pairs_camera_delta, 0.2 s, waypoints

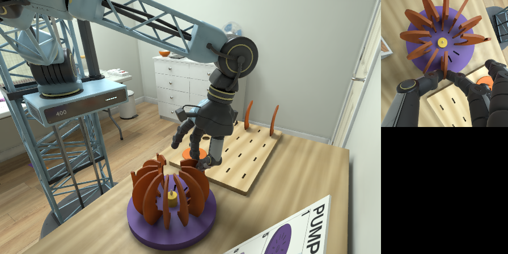R 23 92 573, -24 88 42, -42 -48 77, 0, tips 0 -13 175, 30 94 176, 0 10 177, -30 95 176. Camera 475, -1 -89 -46

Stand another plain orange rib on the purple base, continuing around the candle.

position x=+0 y=+5 z=+2 thumb thumb_x=+0 thumb_y=+14 thumb_z=-6 index index_x=+0 index_y=+0 index_z=+0 middle middle_x=+0 middle_y=-20 middle_z=-10 ring ring_x=+0 ring_y=+0 ring_z=-1
